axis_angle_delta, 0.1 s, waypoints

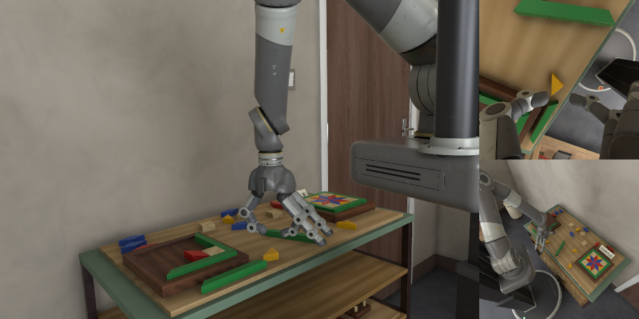R 331 243 875, 0 -1 -100, -77 -64 1, 34, tips 0 -30 158, 30 125 157, 0 28 160, -30 123 159. Base. Camera -400 635 1182, 91 -39 -14, -40 -92 -5

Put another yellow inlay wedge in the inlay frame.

position: 0.0 0.0 -1.5; rotation: 0.40 0.40 0.82 0.4; gripper: 3.0; thumb: 0.0 0.2 -0.1; index: 0.0 -0.4 0.4; middle: 0.0 -0.3 -0.1; ring: 0.0 -0.1 0.1
base: 0.0 0.0 0.0
